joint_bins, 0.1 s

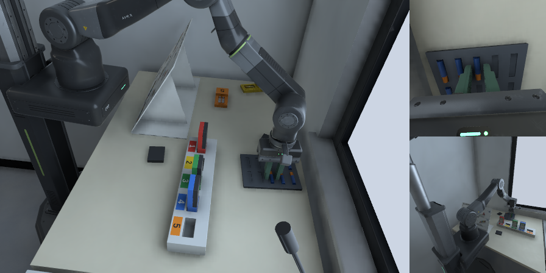R joints 8 74 52 0 53 72, 707 -151 21, 0 0 -100, -99 -17 0, 20. Torso joints 536. Base. Camera 593 -806 675, -11 76 -64, 98 19 5

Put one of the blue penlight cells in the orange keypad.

128 128 128 128 128 128 1 128 128 128 128
